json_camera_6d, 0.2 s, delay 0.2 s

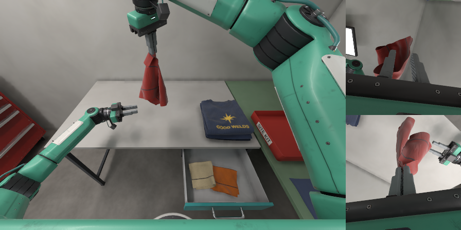R -74 -239 464, 0 51 86, -70 61 -36, 2. L -207 -32 697, 97 -18 15, -23 -68 69, 29. Base. Head 0 45. Camera 1468, 0 -70 -71
{"right": {"position": [-0.074, -0.239, 0.464], "rotation": [0.709, 0.606, -0.360, -0.705, 0.612, -0.359], "gripper": 0.002}, "left": {"position": [-0.207, -0.032, 0.697], "rotation": [0.019, 0.708, 0.706, -0.232, -0.684, 0.692], "gripper": 0.029}, "base": [0.000, 0.000, 0.000], "head": [0.001, 0.785]}

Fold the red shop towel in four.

{"right": {"position": [-0.073, -0.239, 0.460], "rotation": [0.467, 0.760, -0.452, -0.884, 0.402, -0.238], "gripper": 0.000}, "left": {"position": [-0.199, -0.033, 0.701], "rotation": [0.070, 0.696, 0.715, -0.231, -0.686, 0.690], "gripper": 0.029}, "base": [0.000, 0.000, 0.000], "head": [0.001, 0.786]}
